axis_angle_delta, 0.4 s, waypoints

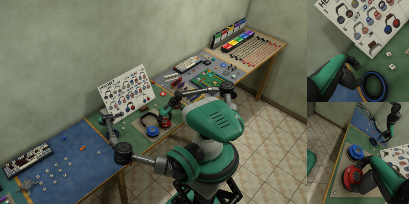R 469 -107 48, -1 -2 -100, 32 95 -2, 52, tips 15 12 124, 24 77 125, 6 80 125, -10 43 56, -22 42 51. L 698 230 62, 0 0 -100, -96 26 0, 30, tips 15 -25 124, 23 -69 125, 7 -69 126, -10 -40 66, -21 -39 60. Base. Camera -372 787 1426, 53 -49 -70, -68 -73 0

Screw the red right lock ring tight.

right position: 0.3 0.1 -0.2; rotation: 0.01 -0.02 -1.00 50.2; gripper: 3.7; thumb: 0.1 0.9 -0.1; index: -0.1 -0.4 0.0; middle: 0.0 -0.4 -0.1; ring: 0.0 0.0 0.0; little: 0.0 0.0 0.0
left position: 0.1 0.0 0.0; gripper: 2.9; thumb: 0.0 0.0 0.0; index: 0.1 0.0 0.0; middle: 0.0 0.1 0.0; ring: -0.1 0.0 0.0; little: 0.0 0.0 0.0
base: 0.0 0.0 0.0
